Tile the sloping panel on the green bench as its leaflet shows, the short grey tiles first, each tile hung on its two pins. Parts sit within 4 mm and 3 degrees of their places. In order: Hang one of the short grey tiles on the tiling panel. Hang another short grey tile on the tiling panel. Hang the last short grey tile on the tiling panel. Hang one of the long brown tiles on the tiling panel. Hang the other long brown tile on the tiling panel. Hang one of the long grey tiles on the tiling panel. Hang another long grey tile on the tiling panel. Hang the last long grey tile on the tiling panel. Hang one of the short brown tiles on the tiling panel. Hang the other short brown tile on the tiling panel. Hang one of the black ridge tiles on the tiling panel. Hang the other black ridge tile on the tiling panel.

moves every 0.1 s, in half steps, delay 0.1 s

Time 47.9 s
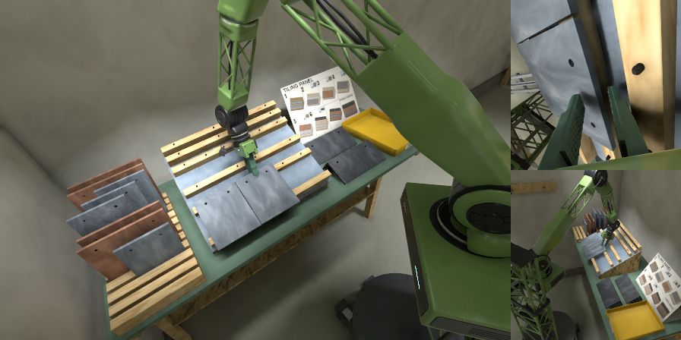C541 R475656421518594470452535580027e506493408

R441458449508502510500
R435470433509502513500
R432476428510500515500
R430476427510500515500
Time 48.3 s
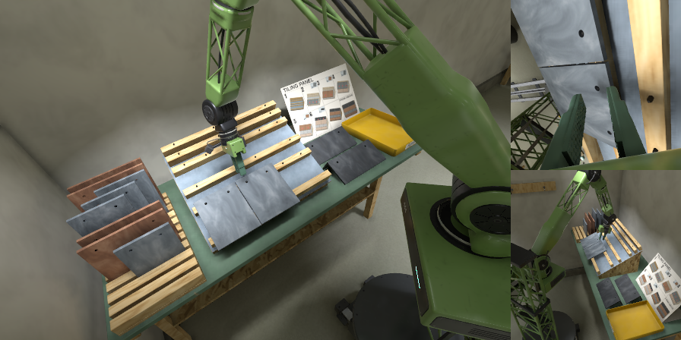C541 R464649411511596475450527582027e506488398

R430474427508502515500
R430476427508502515500
R430474427510502515500
R430472427510502515500
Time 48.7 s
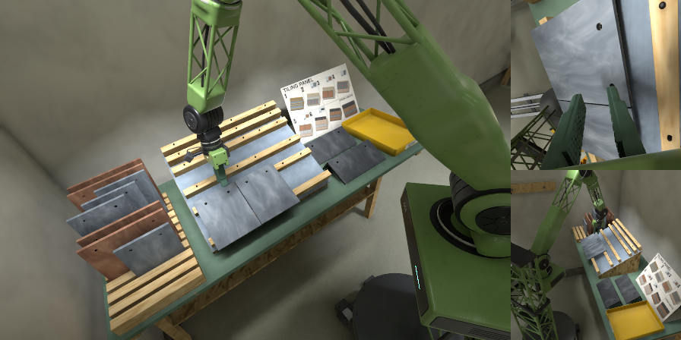C541 R447643393499599483448514584027e504482378

R430474427508502515500
R430476429508500515500
R430474427510500517500
R432474428510502517500
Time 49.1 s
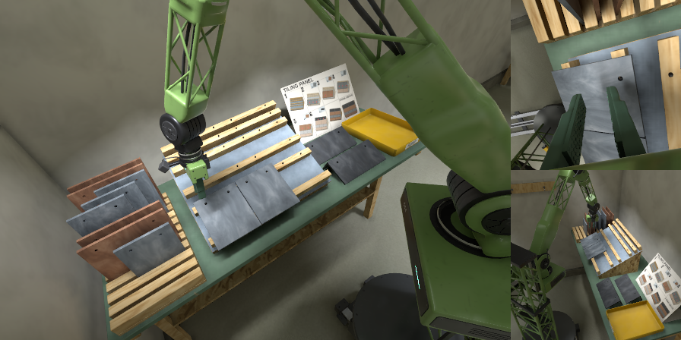C541 R431637377488599491448502585027e502479364

R432474428510502515500
R430474429510502515500
R436474431508500515500
R442476439507500512500
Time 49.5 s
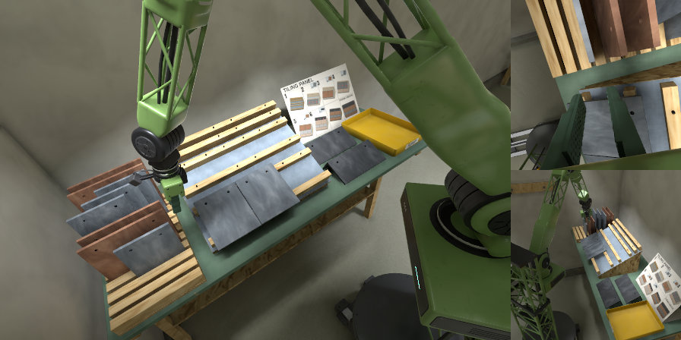C541 R416631362477597499450489586027e501478351

R454484455506500510500
R471490469504500507500
R487494486
hold
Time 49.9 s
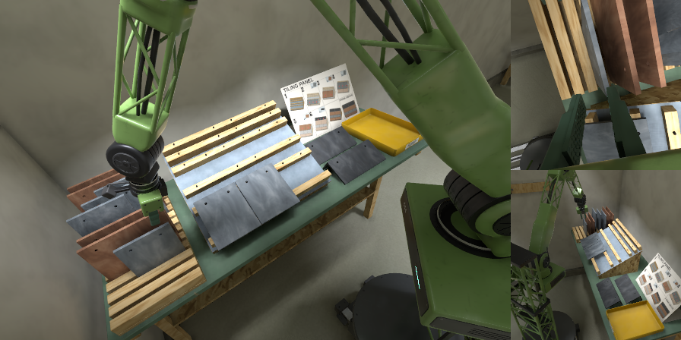C541 R408628353471596502451483585027e500478346

hold
hold
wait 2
R498500501
hold
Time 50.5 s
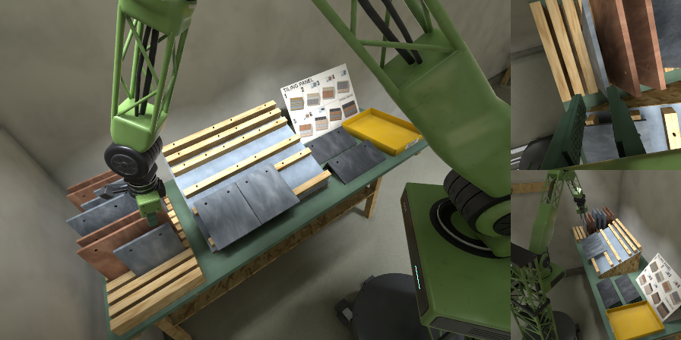C541 R408628353471596502451483585027e500478345

hold
hold
R490508499500500494500
R478514498500500485500
